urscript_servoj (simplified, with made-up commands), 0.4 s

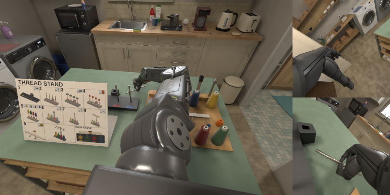R joints -48 72 26 50 110 -27 -5, 258 -787 28, 14 10 -98, 58 -81 0, 0, tips 14 30 91, 16 45 92, 5 38 54, -8 35 49, -17 33 45. L joints -20 137 54 114 108 -70 61, 447 158 469, 0 0 -100, -100 0 0, 81, tips 13 10 103, 18 -89 104, 3 -90 105, -11 -90 102, -24 -88 86. Torso joints 819. Base. Head -80 42. Camera 66 -85 616, 13 -73 -67, -98 -17 0
right: servoj([-0.8439, 1.2609, 0.4468, 0.8805, 1.9282, -0.4692, -0.0804])
right: rq_move(255)
right: set_thumb([0.014, 0.030, 0.091])
right: set_index([0.016, 0.045, 0.092])
right: set_middle([0.005, 0.038, 0.054])
right: set_ring([-0.008, 0.035, 0.049])
right: set_little([-0.017, 0.033, 0.045])
left: servoj([-0.3407, 2.3975, 0.9441, 1.9954, 1.8868, -1.2273, 1.0628])
left: rq_move(0)
left: set_thumb([0.013, 0.010, 0.103])
left: set_index([0.018, -0.089, 0.104])
left: set_middle([0.003, -0.090, 0.105])
left: set_ring([-0.011, -0.090, 0.102])
left: set_little([-0.024, -0.088, 0.086])
set_torso([0.819])
set_base([0.000, 0.000, 0.0000])
set_head([-1.3968, 0.7345])

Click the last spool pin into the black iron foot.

right: servoj([-1.0237, 1.2657, 0.6264, 0.9519, 1.8737, -0.4834, -0.0130])
right: rq_move(254)
right: set_thumb([0.015, 0.034, 0.089])
right: set_index([0.016, 0.041, 0.090])
left: servoj([-0.3402, 2.3965, 0.9438, 1.9962, 1.8866, -1.2274, 1.0627])
set_base([0.000, 0.000, 0.0002])
